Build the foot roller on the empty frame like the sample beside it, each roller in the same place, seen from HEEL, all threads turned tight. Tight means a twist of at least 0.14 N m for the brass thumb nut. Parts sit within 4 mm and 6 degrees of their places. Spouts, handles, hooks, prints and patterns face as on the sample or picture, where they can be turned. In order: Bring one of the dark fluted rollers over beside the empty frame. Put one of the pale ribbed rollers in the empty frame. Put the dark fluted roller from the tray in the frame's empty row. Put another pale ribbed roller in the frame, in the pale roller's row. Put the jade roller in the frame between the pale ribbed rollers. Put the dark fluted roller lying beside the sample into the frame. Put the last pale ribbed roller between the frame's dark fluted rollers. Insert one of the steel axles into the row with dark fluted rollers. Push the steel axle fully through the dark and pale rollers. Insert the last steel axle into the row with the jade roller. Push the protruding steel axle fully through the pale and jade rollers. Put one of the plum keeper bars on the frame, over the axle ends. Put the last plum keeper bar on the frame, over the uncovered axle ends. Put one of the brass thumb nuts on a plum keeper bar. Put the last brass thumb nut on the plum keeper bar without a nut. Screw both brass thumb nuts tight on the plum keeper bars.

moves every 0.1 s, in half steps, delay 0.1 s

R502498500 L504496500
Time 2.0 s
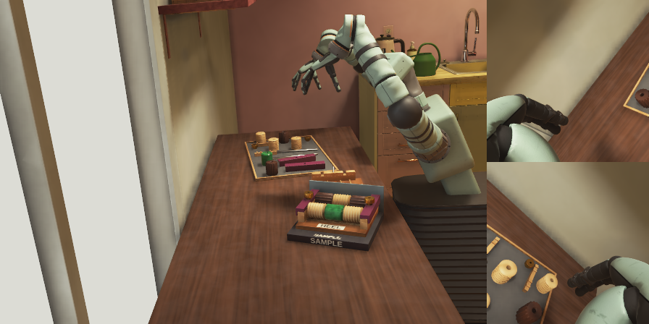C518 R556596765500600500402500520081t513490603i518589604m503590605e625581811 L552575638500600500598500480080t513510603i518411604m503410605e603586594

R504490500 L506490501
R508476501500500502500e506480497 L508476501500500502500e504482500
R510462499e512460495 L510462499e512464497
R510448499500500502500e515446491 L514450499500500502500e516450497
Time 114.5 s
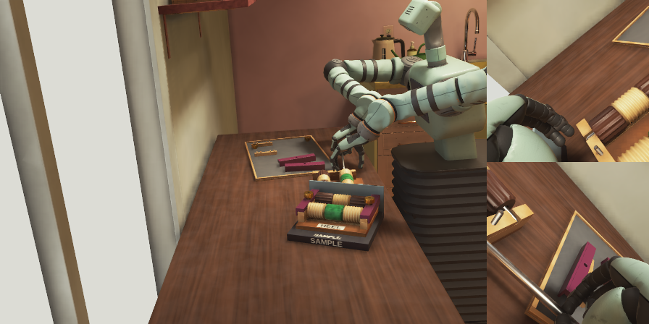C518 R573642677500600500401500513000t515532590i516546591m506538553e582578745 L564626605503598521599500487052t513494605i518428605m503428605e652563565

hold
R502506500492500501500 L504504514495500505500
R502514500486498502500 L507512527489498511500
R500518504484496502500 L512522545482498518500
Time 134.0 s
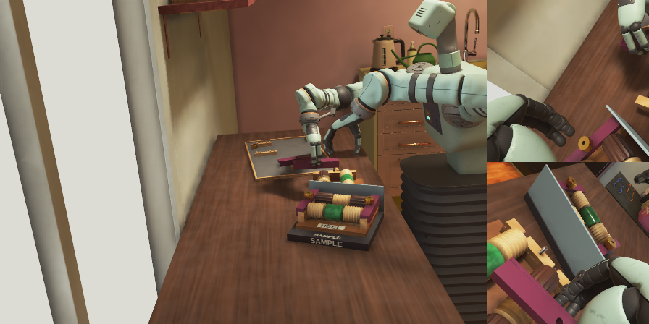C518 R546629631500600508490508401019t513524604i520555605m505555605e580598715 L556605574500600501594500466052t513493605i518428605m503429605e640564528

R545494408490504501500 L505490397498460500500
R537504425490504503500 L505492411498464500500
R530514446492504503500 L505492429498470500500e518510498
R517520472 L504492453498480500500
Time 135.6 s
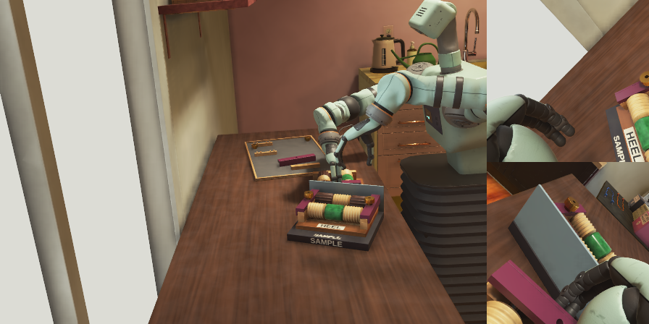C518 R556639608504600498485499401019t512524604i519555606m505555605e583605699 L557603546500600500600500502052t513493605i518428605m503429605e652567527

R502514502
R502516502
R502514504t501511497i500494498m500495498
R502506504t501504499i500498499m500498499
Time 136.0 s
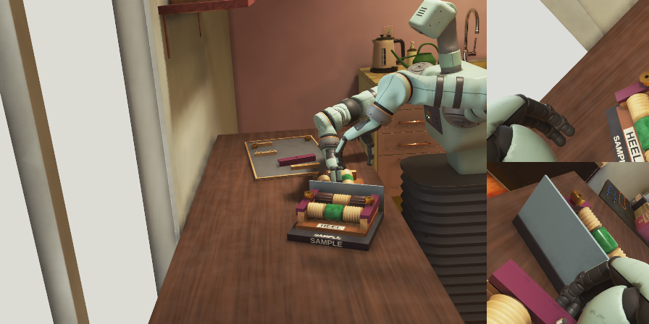C518 R556643608504600498485499401019t512524604i519555606m505555605e584607699 L557603546500600500600500502052t513493605i518428605m503429605e652567527

Rt500499500i500501500m500501500
Ri499501500m500501500
Rt500498500i499502500m500502500
R502498502t500498500i500502500m500502500
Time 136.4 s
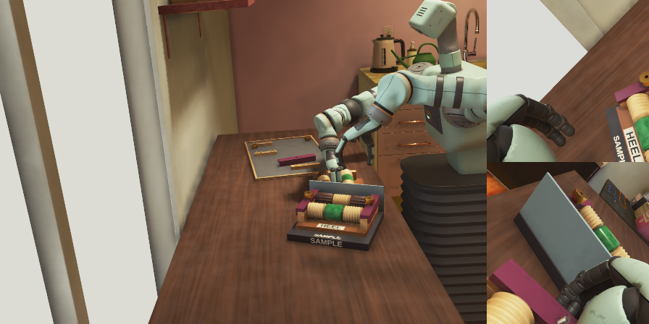C518 R556644608504600498485499401022t512522604i519556606m505557605e584608699 L557603546500600500600500502052t513493605i518428605m503429605e652567527

Rt500494500i500506500m500506500
Ri501505500m500504500
hold
hold
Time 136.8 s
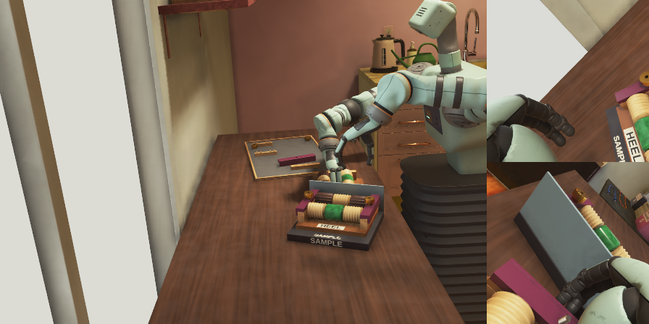C518 R556644608504600498485499401032t512517604i519561605m505561605e584608699 L557603546500600500600500502052t513493605i518428605m503429605e652567527

Rt501500500
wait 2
R502486502
R502474502
R502456502
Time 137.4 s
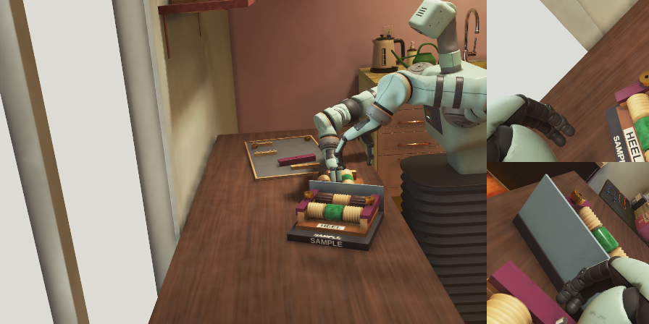C518 R556642608504600498485499401033t513517604i520562605m505562605e584607699 L557603546500600500600500502052t513493605i518428605m503429605e652567527

R502440502
R504434501
R502436504
R502452504
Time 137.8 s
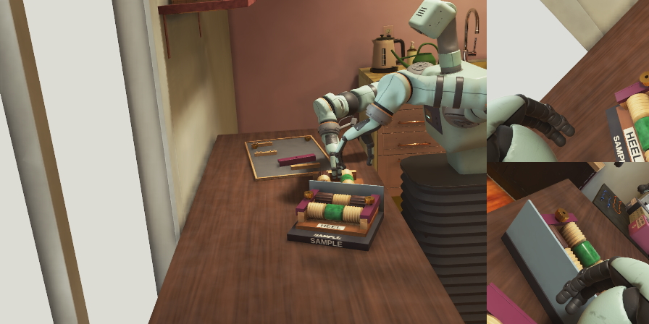C518 R556630608504600498485499401033t513517604i520562605m505562605e582601699 L557603546500600500600500502052t513493605i518428605m503429605e652567527

R502468502
R502484502
hold
R502496502
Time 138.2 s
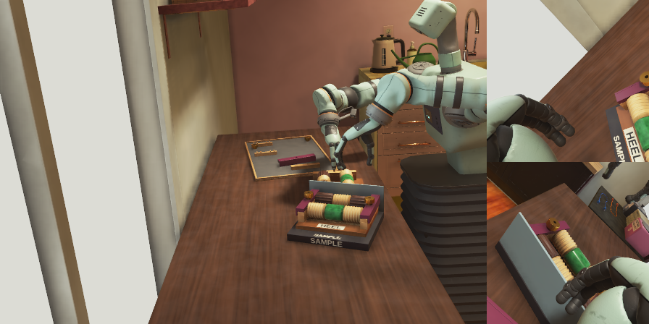C518 R556624608504600498485499401033t513517604i520562605m505562605e582597699 L557603546500600500600500502052t513493605i518428605m503429605e652567527

hold
B500501500
B500506500
L502496502 B500516500
B500527500
R503500492 B500538500
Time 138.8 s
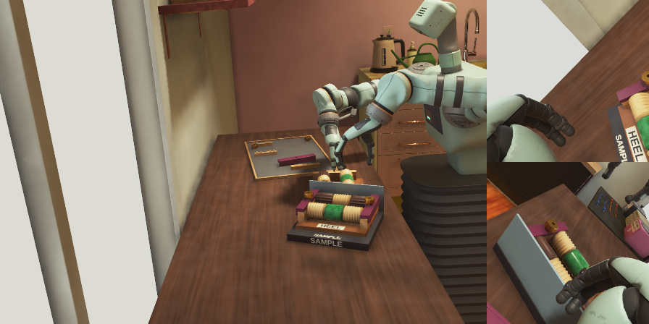C518 R556624606504600498485498401033t513517604i520562605m505562605e582596695 L557603545500600499600500502052t513493605i518428605m503429605e651567523

B500547500
B500554500
B501559500
B501562500
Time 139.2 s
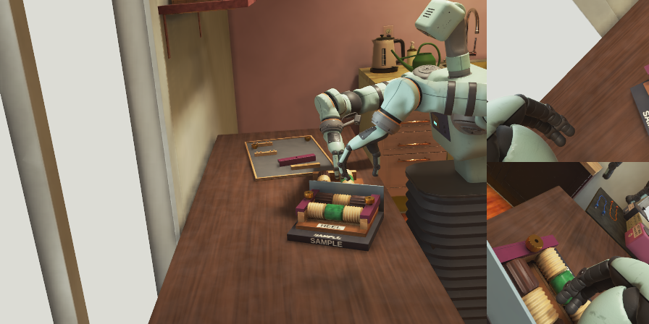C518 R554624585504600498485499401033t513517604i520562605m505562605e580597675 L556603523500600500600500502052t513493605i518428605m503429605e650567503

B500563500
B500561500
B500558500
B500552500
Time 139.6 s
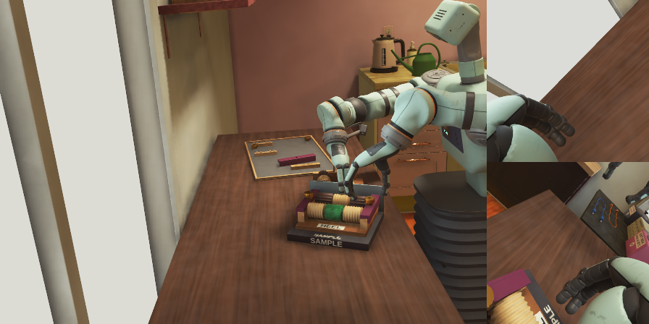C518 R552624557504600498485499401033t513517604i520562605m505562605e578597648 L554604495500600500600500502052t513493605i518428605m503429605e648567476

B500544500
B501535500
B501525500
B500514500
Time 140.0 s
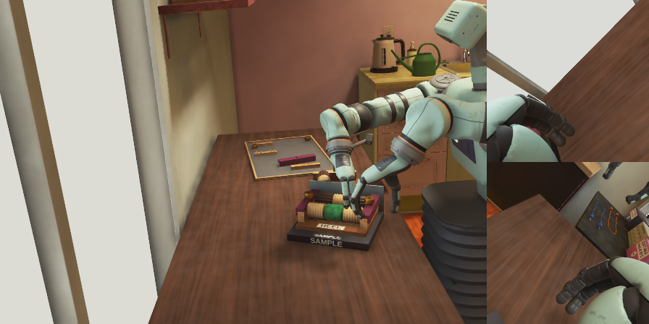C518 R551624536504600498485499401033t513517604i520562605m505562605e576597628 L552604475500600500600500502052t513493605i518428605m503429605e646567456

hold
hold
hold
hold
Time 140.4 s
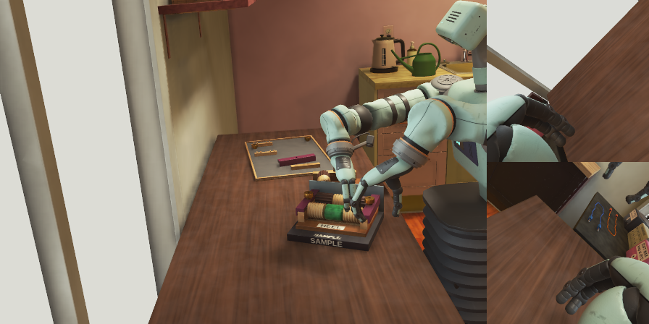C518 R551624534504600498485499401033t513517604i520562605m505562605e576597625 L552603472500600500600500502052t513493605i518428605m503429605e646567452

hold
hold
hold
hold
